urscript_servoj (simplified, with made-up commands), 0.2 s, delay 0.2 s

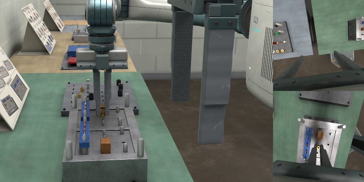R joints 92 26 -89 111 -87 91 -4, 533 -63 75, 0 0 -100, -100 1 0, 12. L joints 127 76 -97 108 -72 115 -145, 446 504 278, 0 0 -100, 0 -100 0, 128. Torso joints 664. Base. Camera 570 937 435, -12 -95 -29, -99 12 1
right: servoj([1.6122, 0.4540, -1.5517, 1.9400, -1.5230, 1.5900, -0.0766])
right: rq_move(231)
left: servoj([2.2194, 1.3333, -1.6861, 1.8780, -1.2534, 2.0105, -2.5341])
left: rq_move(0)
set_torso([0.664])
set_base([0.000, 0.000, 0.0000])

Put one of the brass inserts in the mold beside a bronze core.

right: servoj([1.5943, 0.4558, -1.5613, 1.9426, -1.5451, 1.5776, -0.0768])
right: rq_move(255)
set_base([0.000, 0.000, -0.0002])
